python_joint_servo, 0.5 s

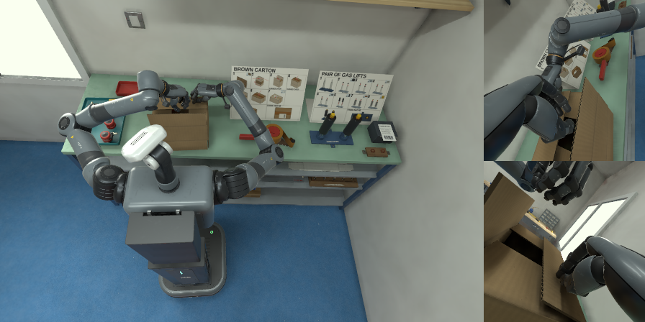R joints 41 47 -20 104 106 -63 -39, 582 -56 1053, 10 52 -85, 13 84 53, 0, tips 14 48 120, 24 52 125, 6 54 126, -13 48 121. L joints 74 55 -38 129 83 -86 40, 455 -2 1153, -1 2 -100, -67 75 2, 14, tips 17 -34 122, 25 -63 124, 6 -66 124, -14 -67 121. Torso joints 621. Base. Camera -324 -156 2044, 49 -10 -86, -6 -100 8
right.servo_j([0.719, 0.821, -0.342, 1.811, 1.853, -1.101, -0.683])
right.gripper.move(0.000)
right.move_thumb(0.014, 0.048, 0.120)
right.move_index(0.024, 0.052, 0.125)
right.move_middle(0.006, 0.054, 0.126)
right.move_ring(-0.013, 0.048, 0.121)
left.servo_j([1.284, 0.956, -0.659, 2.260, 1.453, -1.500, 0.692])
left.gripper.move(0.014)
left.move_thumb(0.017, -0.034, 0.122)
left.move_index(0.025, -0.063, 0.124)
left.move_middle(0.006, -0.066, 0.124)
left.move_ring(-0.014, -0.067, 0.121)
torso.move(0.621)
base.move(0.000, 0.000, 0.000)

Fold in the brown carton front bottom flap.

right.servo_j([0.766, 0.784, -0.357, 1.719, 1.901, -1.193, -0.769])
right.move_thumb(0.017, 0.049, 0.120)
right.move_index(0.023, 0.045, 0.123)
right.move_middle(0.006, 0.049, 0.123)
right.move_ring(-0.013, 0.051, 0.121)
left.servo_j([1.427, 0.899, -0.753, 2.341, 1.399, -1.693, 1.185])
left.gripper.move(0.023)
left.move_thumb(0.017, -0.027, 0.124)
left.move_index(0.025, -0.066, 0.125)
left.move_middle(0.006, -0.067, 0.125)
left.move_ring(-0.015, -0.067, 0.121)
